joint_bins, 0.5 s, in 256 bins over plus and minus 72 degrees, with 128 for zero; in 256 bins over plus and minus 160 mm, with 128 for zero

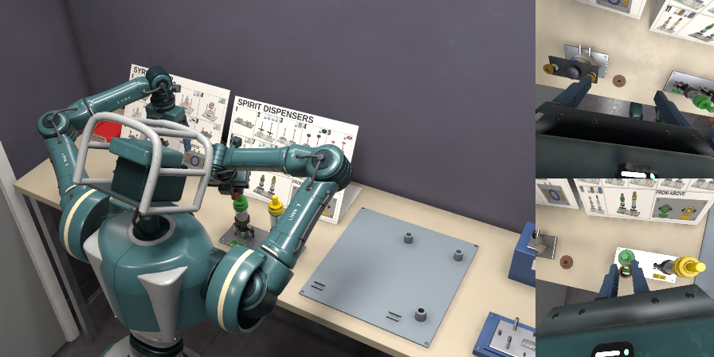R joints 120 11 -99 114 -95 71 84, 398 62 1093, 47 19 -87, 38 -93 0, 22. L joints 122 57 -108 92 -73 99 -147, 467 333 1121, 0 0 -100, 0 -100 0, 110. Torso joints 410. Base. Camera -631 -781 2175, 64 45 -62, 53 -85 -7

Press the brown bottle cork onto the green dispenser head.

125 126 127 119 128 127 121 44 128 128 128 128 128 128 128 255 128 128 128 128
